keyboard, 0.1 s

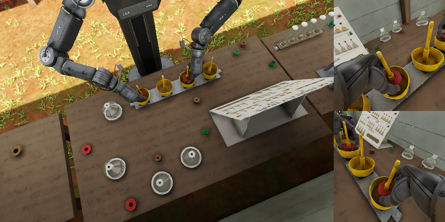R -194 777 408, 29 91 30, 72 0 -69, 29, tips 13 10 104, 13 66 106, 5 38 54, -8 36 48, -18 34 44. L 43 776 498, -37 93 -7, -19 0 98, 28, tips 13 -11 105, 13 -65 105, 5 -38 54, -8 -35 48, -18 -35 44. Base. Camera 841, -8 92 38, 100 8 0

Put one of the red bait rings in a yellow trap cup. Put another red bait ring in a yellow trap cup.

R> a1 r5 s2 z4 thumb 0 -2 0 index 0 2 0 L> d6 r9 s4 z4 thumb 0 2 0 index 0 -3 0
